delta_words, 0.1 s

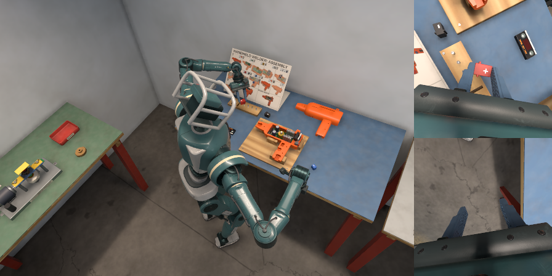R 260 1314 605, 0 100 0, 56 0 83, 64. L 60 1345 1289, 12 89 -43, -96 0 -27, 32. Base. Camera 1471, -10 80 60, 99 12 0

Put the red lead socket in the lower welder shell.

R right 0 L right 26 down 1 near 47 cw 14 close 32 B500500500
